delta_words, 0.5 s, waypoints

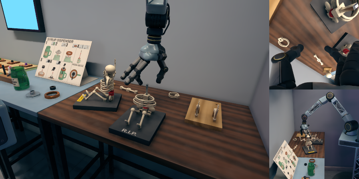R 80 250 729, -3 100 7, -94 -1 -33, 71, tips 0 -48 175, 30 123 158, 0 46 178, -30 124 157. Camera 380, 1 38 92, 100 -3 0

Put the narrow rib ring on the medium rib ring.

R right 146 down 58 away 101 tipaway 2 cw 22t500499500i500502498m500500500r500500500
